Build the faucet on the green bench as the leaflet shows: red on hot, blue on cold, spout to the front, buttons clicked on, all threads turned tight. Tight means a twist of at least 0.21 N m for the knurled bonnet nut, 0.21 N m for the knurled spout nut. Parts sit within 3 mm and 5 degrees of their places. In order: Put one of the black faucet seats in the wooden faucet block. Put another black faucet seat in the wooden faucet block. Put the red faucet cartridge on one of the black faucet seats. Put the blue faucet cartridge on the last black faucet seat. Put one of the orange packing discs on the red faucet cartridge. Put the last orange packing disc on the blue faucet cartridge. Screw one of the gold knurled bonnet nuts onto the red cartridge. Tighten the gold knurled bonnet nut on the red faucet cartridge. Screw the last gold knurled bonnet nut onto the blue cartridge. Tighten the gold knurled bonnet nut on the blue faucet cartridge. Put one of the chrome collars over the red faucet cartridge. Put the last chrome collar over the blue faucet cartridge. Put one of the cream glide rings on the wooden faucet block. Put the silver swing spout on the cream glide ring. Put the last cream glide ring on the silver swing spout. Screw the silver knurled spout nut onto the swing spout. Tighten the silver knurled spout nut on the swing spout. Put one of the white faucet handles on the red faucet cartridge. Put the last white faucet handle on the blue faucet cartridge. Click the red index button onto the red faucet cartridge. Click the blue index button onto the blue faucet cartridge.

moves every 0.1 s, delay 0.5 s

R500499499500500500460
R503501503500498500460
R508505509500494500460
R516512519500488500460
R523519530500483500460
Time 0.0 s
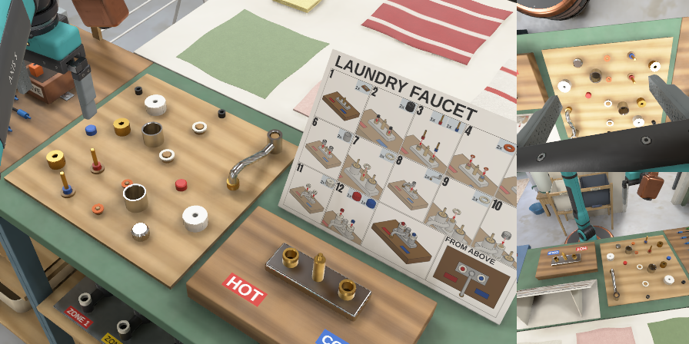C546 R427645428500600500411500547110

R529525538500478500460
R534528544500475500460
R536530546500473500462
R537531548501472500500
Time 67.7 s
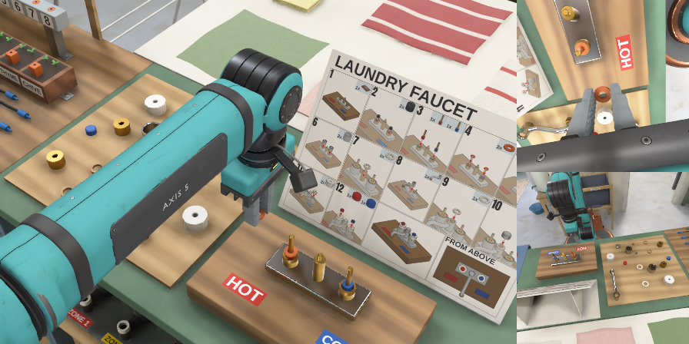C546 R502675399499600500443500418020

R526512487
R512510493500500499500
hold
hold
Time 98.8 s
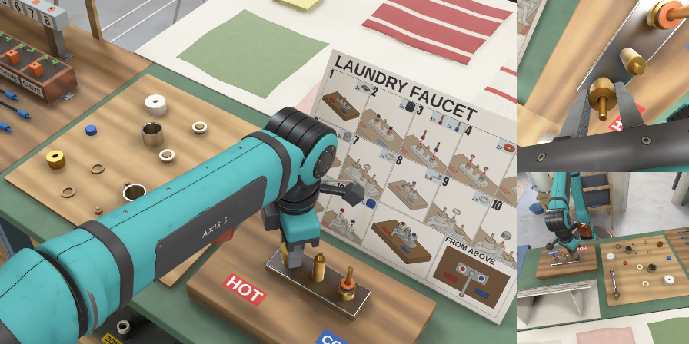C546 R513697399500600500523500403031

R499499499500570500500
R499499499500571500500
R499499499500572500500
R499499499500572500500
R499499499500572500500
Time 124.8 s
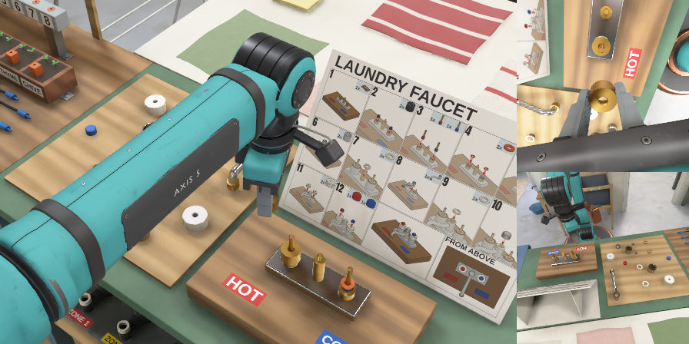C546 R506670401499600501482501402031

R524511485499498499500
R512509492
R505505496500500499500
hold
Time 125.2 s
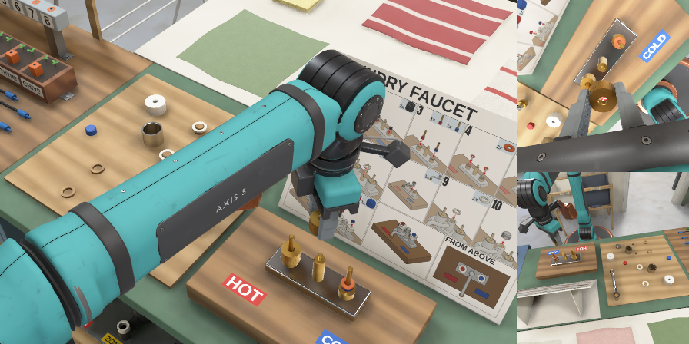C546 R524669390499600500529501404031

hold
hold
hold
hold
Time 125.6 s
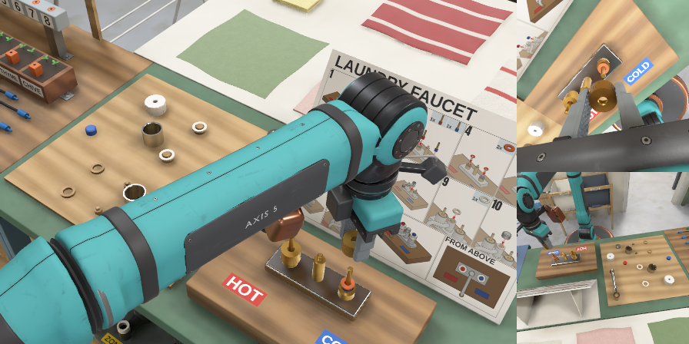C546 R533673384499600500535500406031

R498499500
R498499501
hold
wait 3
R499507499
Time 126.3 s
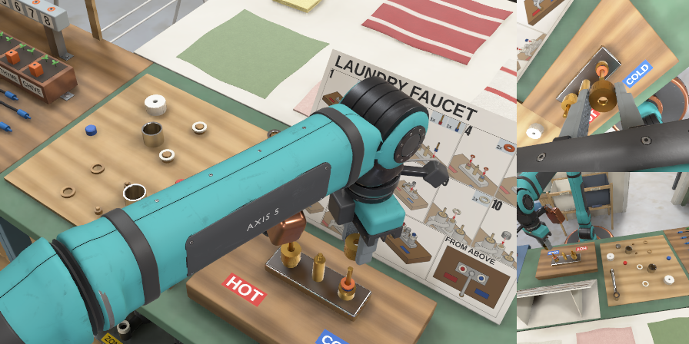C546 R534673384500600500535500406031

R498516499
R498527500
R498533500
R499531500
R499525499
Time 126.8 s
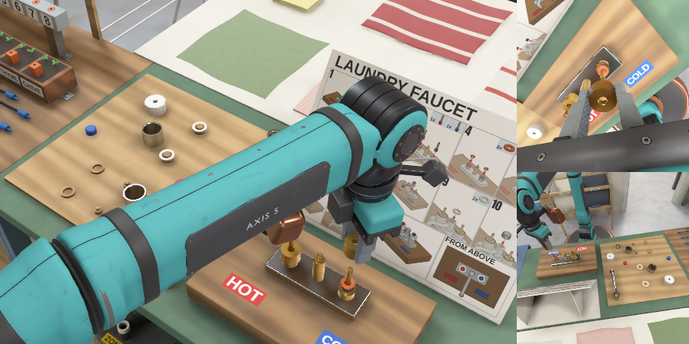C546 R534673384500600500535500406031

R499515499
R499508499
R499504499
hold
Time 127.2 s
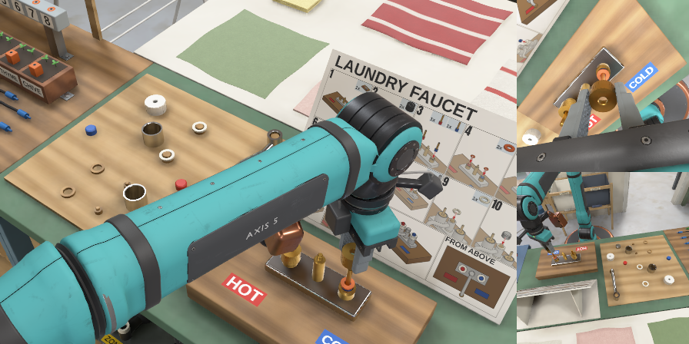C546 R534681384500600500535500406031

R499501499
R499501500
hold
hold
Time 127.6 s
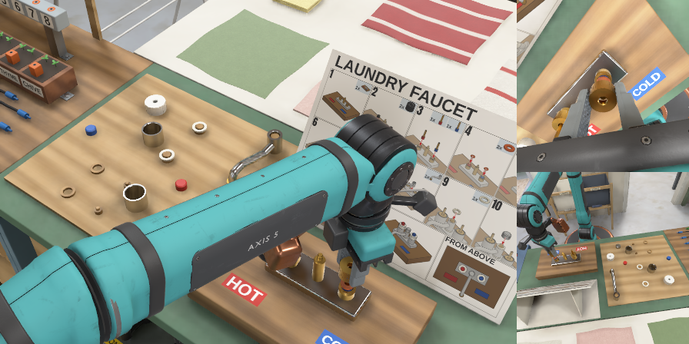C546 R534688384500600500535500406031

hold
hold
R499505499
R499511499
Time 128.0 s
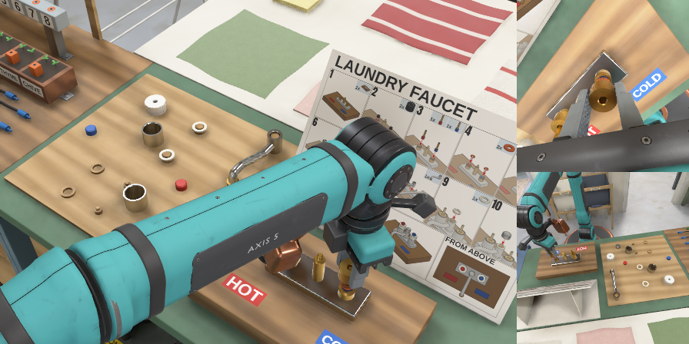C546 R533689384500600500535500406031

R499517499
R499517499
R499513499
R499509499
hold
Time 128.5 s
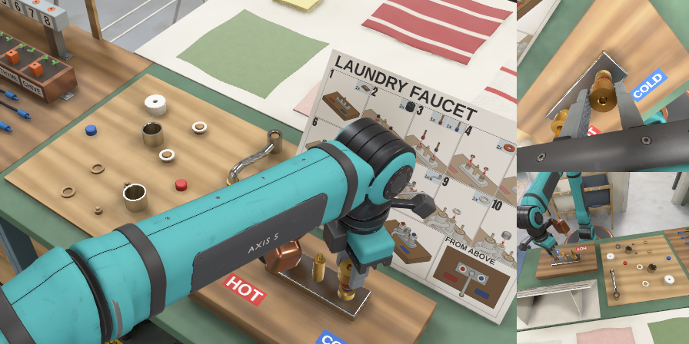C546 R533689384500600500535500406031

R499502499500504500500
R499502500500523500500
R499502499500546501500
R499502499500563501500
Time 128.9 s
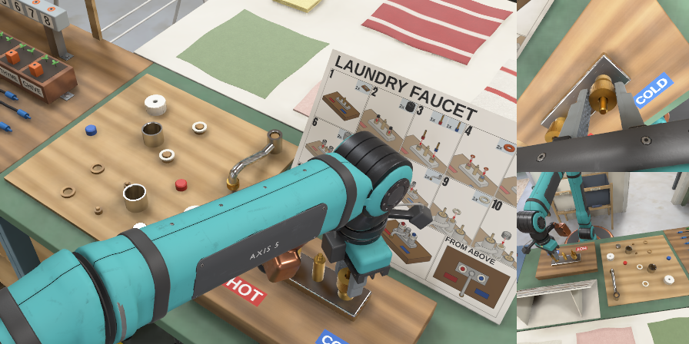C546 R533695384500600500535500406031

R499501499501571500500
R498500500500573500500
R498500500500574500500
R498500500500574500500
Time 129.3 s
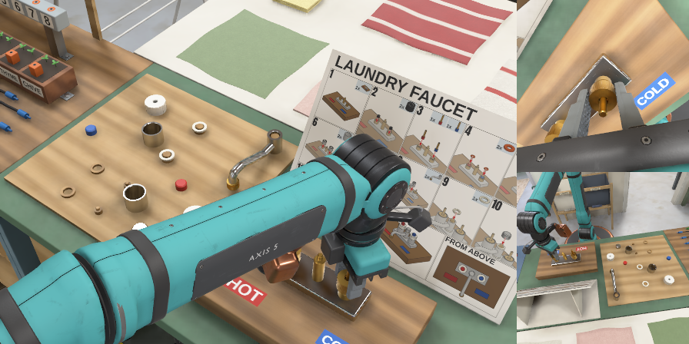C546 R533696384501600500530500405031

R499500500500574500500
R499500500500574500500
R499500500500574499500
R499500500500574499500
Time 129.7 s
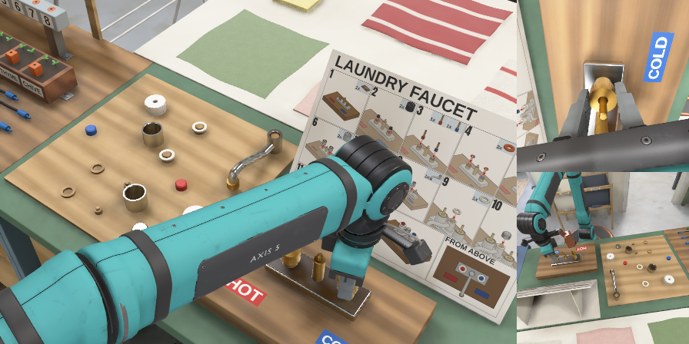C546 R534696384500600500457500410031

R499500500500574499500
R499500500500574499500
R499500500500573499500
R499500500500573499500
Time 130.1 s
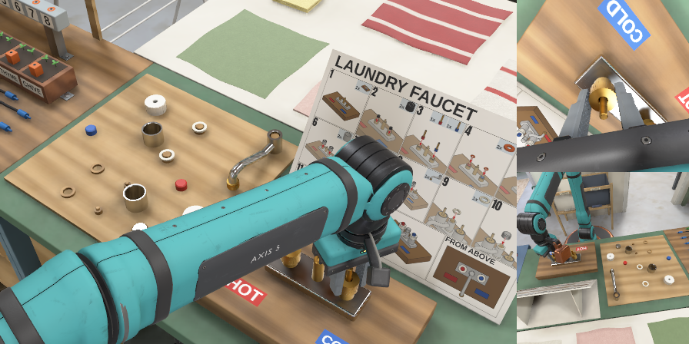C546 R534696384500600500404500471031

R499500500500574500500
R499500500500574500500
R499500500500574500500
R499500500500574500500
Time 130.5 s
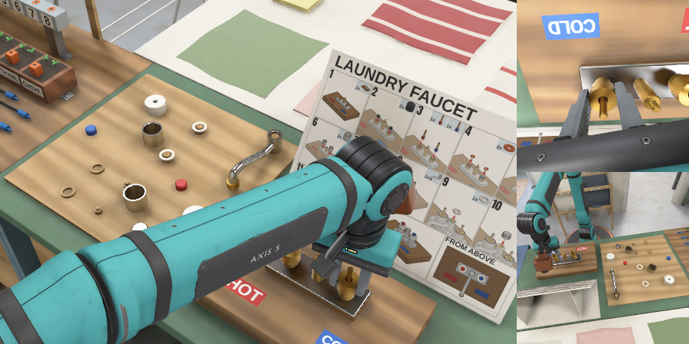C546 R533696384500600500414500551031

R499500500499574500500
R499500500499574500500
R499500500500574500500
R499500499500574500500
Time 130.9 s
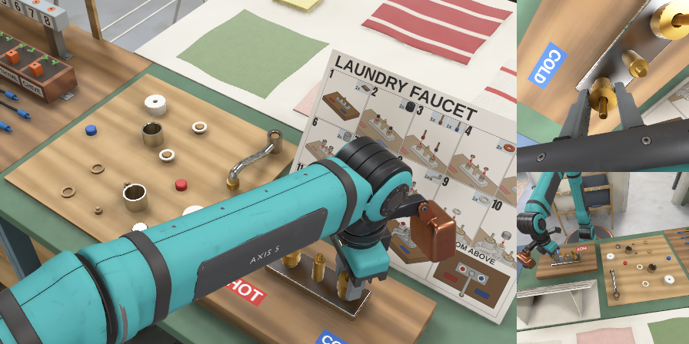C546 R533696384500600500480500598031

R499500499500574500500
R499500499500574500500
R499500499500573501500
R499500499500573501500
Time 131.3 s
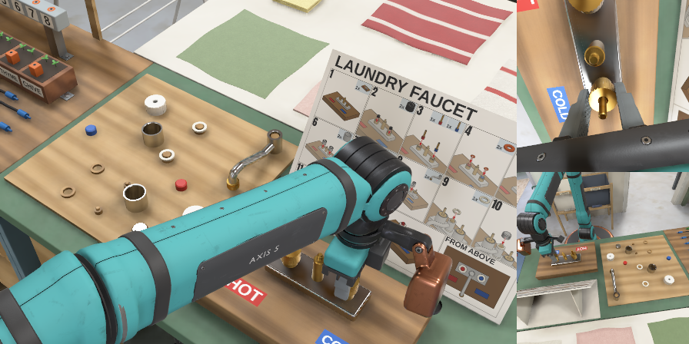C546 R533696384500600500559500581031

R499500499500557501500
R499500499500535500500
hold
hold
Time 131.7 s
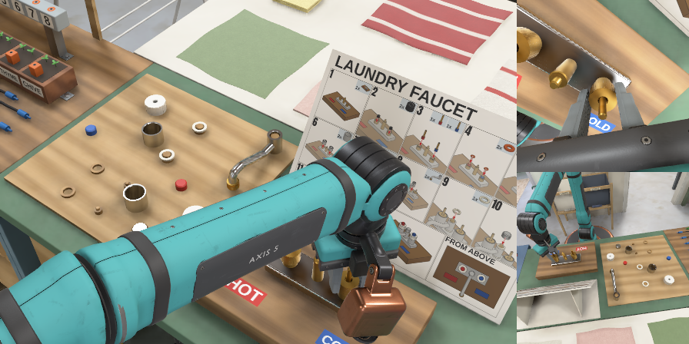C546 R534696384500600500599500511031

hold
hold
R499500499500500500510
R499500499500500500507
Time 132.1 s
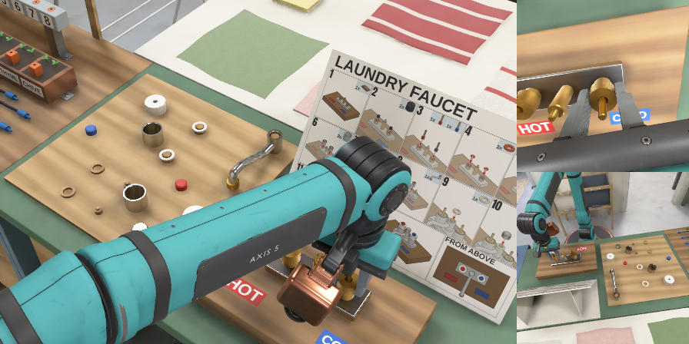C546 R534696384500600500584500446031

hold
hold
R499499500500494500500
R499499500500473500500
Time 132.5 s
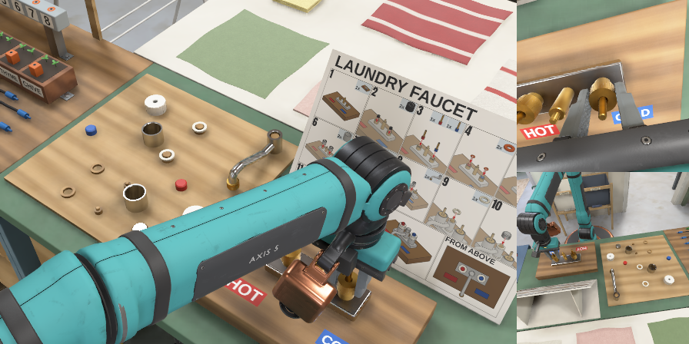C546 R534696384500600500582500443031

R499499500500452500500
R499498499500436500500
R499498499500430500500
R499498499500429500500
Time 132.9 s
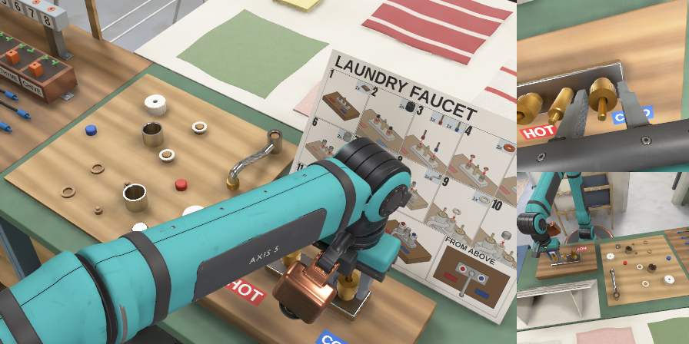C546 R534697384500600500582500443038

R499499500500429500500
R499499500500429500500
R499499500500428499500
R499499499500428499500
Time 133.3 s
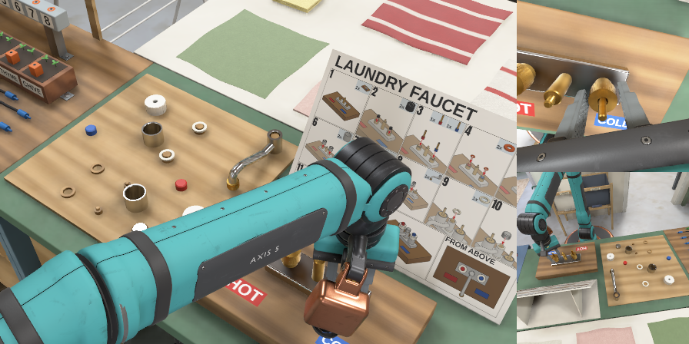C546 R534697384500600500600500491038

R499498499500428499500
R499498499500429500500
R499498499500429500500
R499499499501429500500
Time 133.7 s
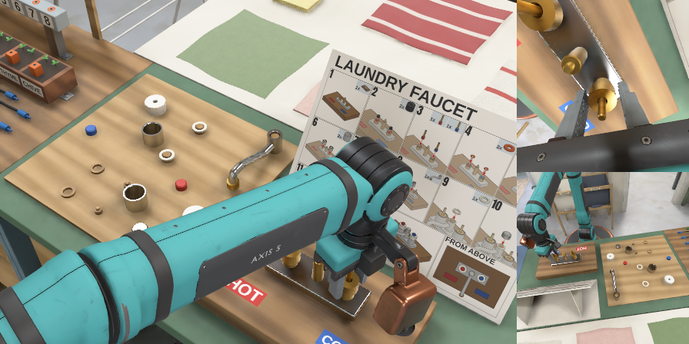C546 R534697384499600500575501566038

R499499499501429500500
R499499499501429500500
R499499500500429500500
R499499500500429500500
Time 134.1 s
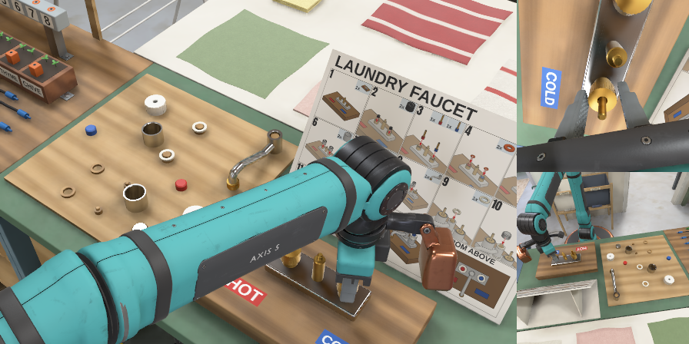C546 R534697384500600499503501600038

R499499500500428500500
R499499499500428500500
R499498499500428500500
R499498499500429500500
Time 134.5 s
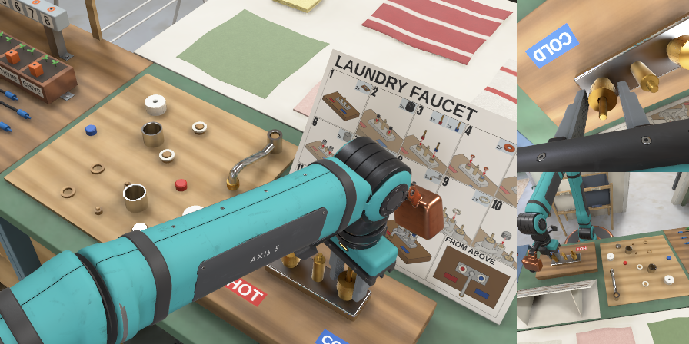C546 R533697384500600500430500572038

R500498499500429501500
R500499499500429501500
R500499499500429501500
R499499500500429500500
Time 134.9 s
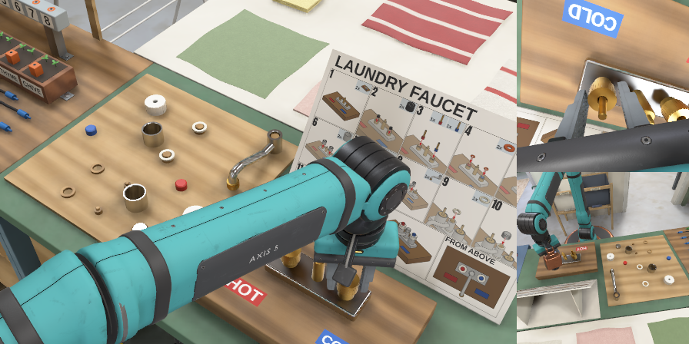C546 R533697384500600500400500498038

R499499500500430500500
R499499500500447500500
R499499499500469500482
hold
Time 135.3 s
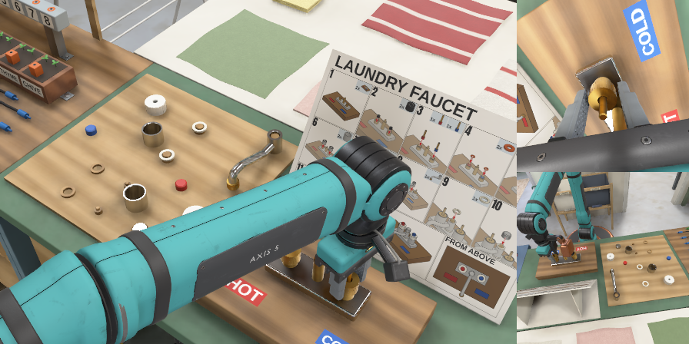C546 R534696384500600500432500426038

R499499500500497500500
hold
R499499500500501500500
R499499500500518500500
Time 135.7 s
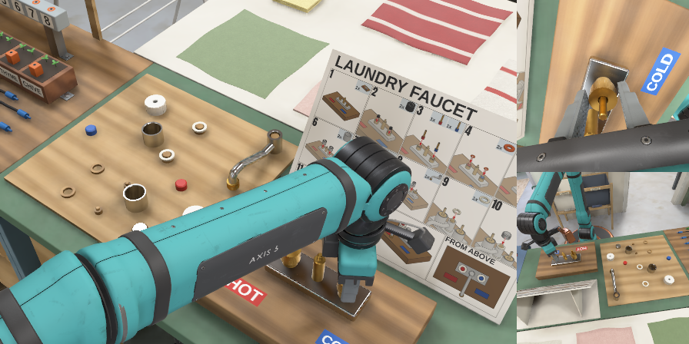C546 R534696384500600500498500400037

R499499500500540500500
R499499499500560500500
R499499499500568500500
R499499499500571500500
R499499500500571500500
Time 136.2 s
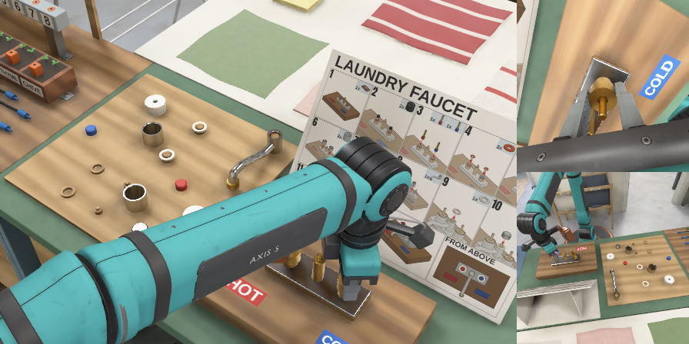C546 R534696384500600500504500400031

R499499500500571500500
R499499500500571500500
R499499500500571500500
R499499500500572500500
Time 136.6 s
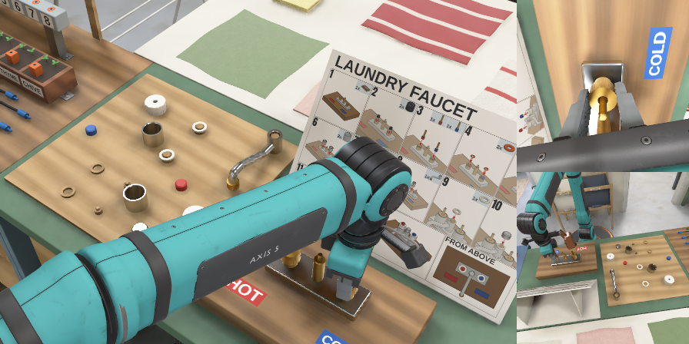C546 R534696384500600500451500413031

R499499500500572500500
R499499500500572500500
R499499500500571500500
R499499500500571500500
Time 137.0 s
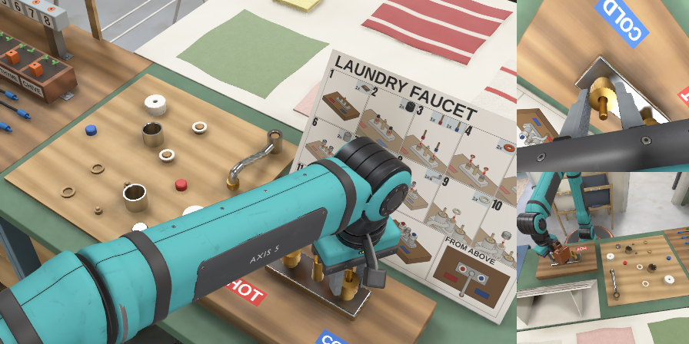C546 R534697384500600500403500475031

R499499500500571500500
R499499500500572500500
R499499500500572500500
R499499500500572500500
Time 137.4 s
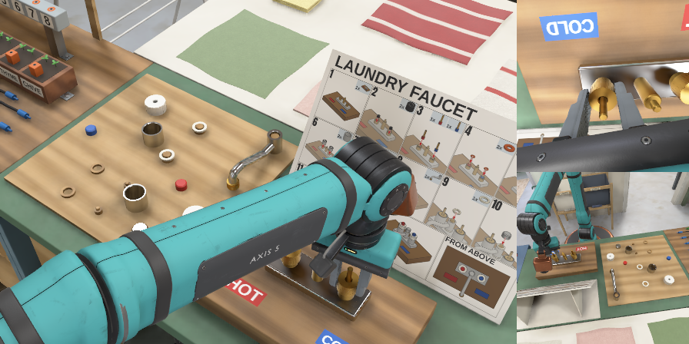C546 R534697384500600500415500553031

R499499500500571500500
R499499500500571500500
R499499500500571500500
R499499500500571500500
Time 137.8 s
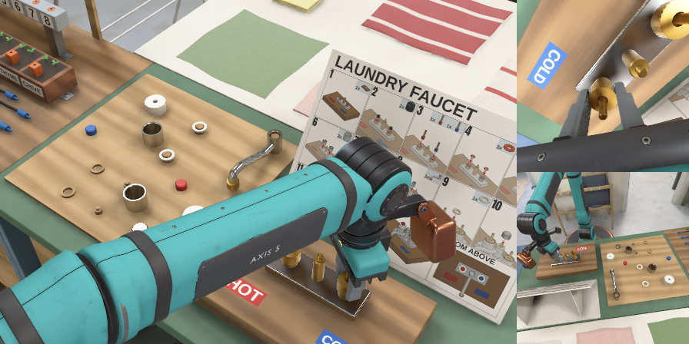C546 R534697384500600500480500598031

R499499500500571500500
R499499500500572500500
R499499500500572500500
R499499500500572500500
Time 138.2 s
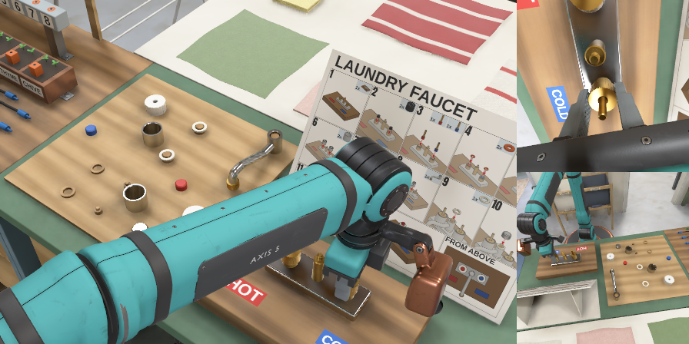C546 R534697384500600500557500582031

R499499500500561500500
R499499500500540500500
hold
hold
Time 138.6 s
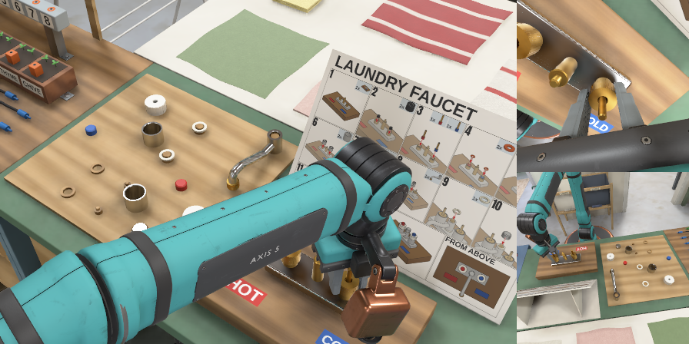C546 R534697384500600500599500515031

hold
hold
R499499500500500500510
R499499500500499500507
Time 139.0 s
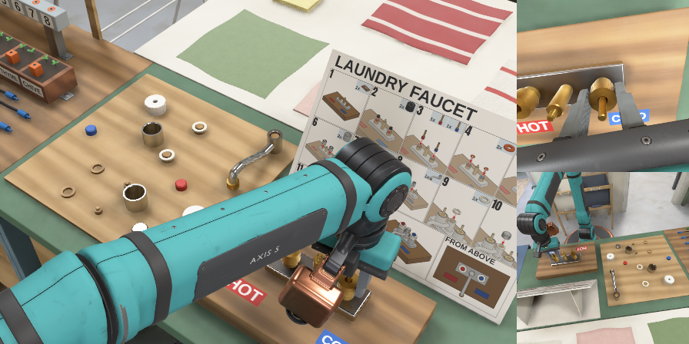C546 R534697384500600500585500447031

hold
hold
R499498499500497500500
R499498499500480500500
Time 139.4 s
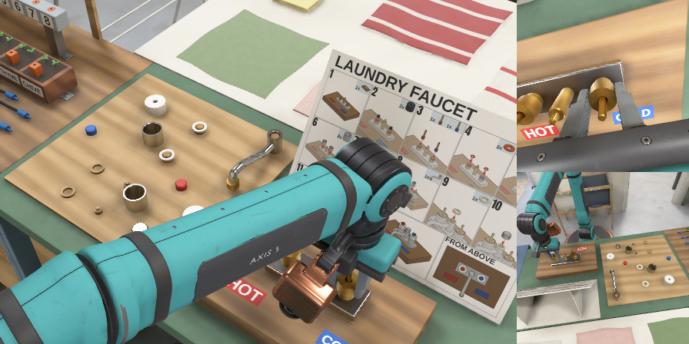C546 R534697384500600500582500442031

R499499499500458500500
R499499499500440500500
R499499499500431500500
R499499499500429499500
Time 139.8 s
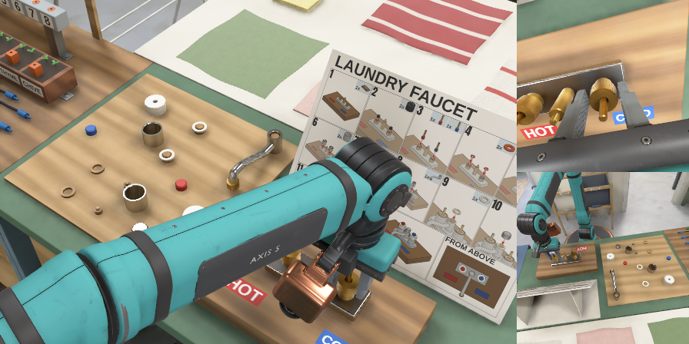C546 R533697384500600500582500443038

R499499499500429499500
R499499500500429499500
R499499500500429500500
R499499500500428500500
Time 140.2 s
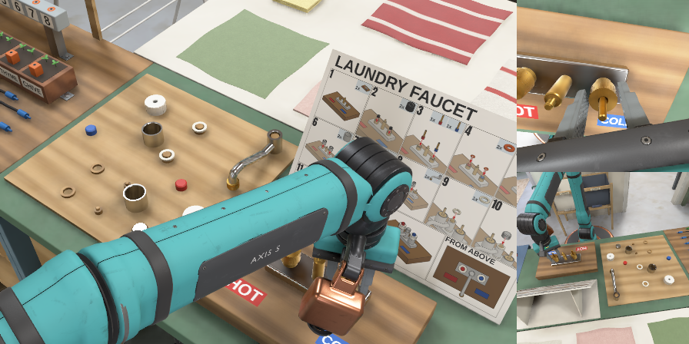C546 R533697384499600500599501485038

R499499499500428500500
R499498499501428500500
R499498499501429500500
R499499499501429500500
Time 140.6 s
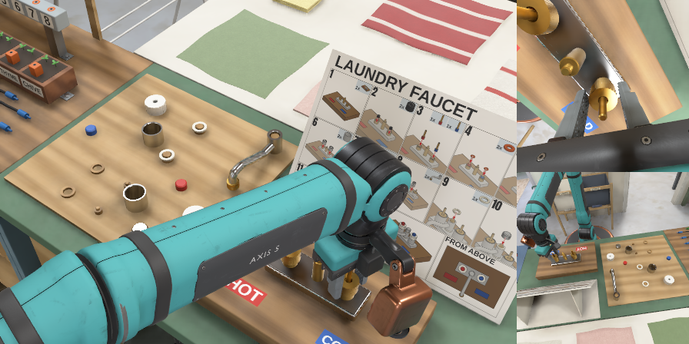C546 R533697384500600500579500561038

R499499499500429500500
R499499499500429500500
R500499500500429500500
R500499500501429500500
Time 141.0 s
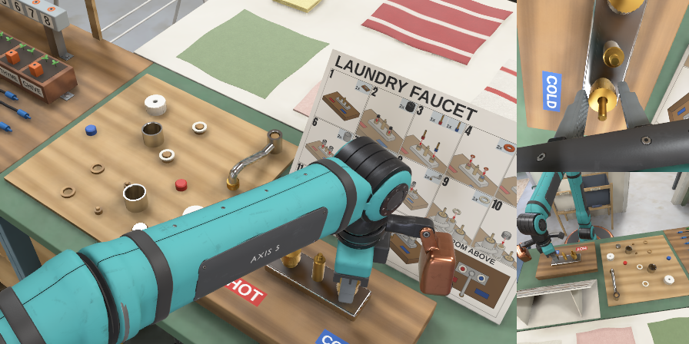C546 R533697384500600500509500600038

R500499500501429500500
R499499499501428500500
R499499499500428500500
R499499499500428500500
